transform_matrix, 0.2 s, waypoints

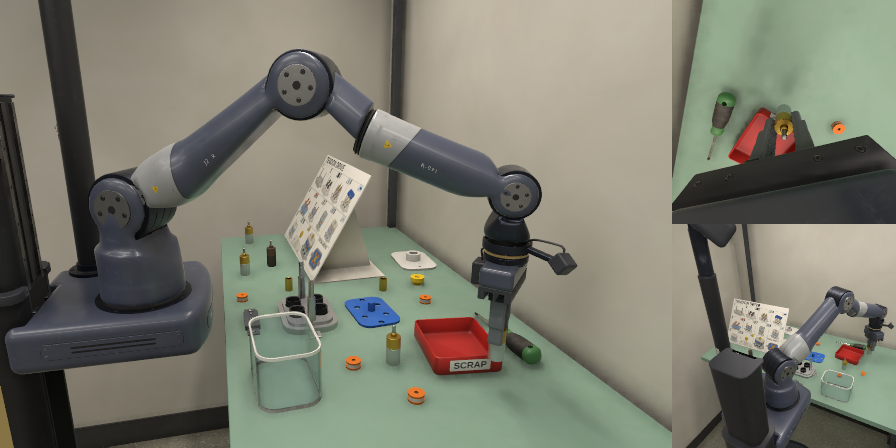R 615 -268 917, 0 0 -100, -71 -71 -1, 24. Base. Camera 212 -859 1276, 23 94 -27, 97 -23 0
matrix: 0.706 -0.709 0.003 0.615 -0.709 -0.706 0.004 -0.268 -0.001 -0.005 -1.000 0.917; gripper: 0.024
base: 0.000 0.000 0.000

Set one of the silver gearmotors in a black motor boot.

matrix: 0.706 -0.709 -0.001 0.585 -0.709 -0.706 0.006 -0.236 -0.005 -0.004 -1.000 0.942; gripper: 0.000
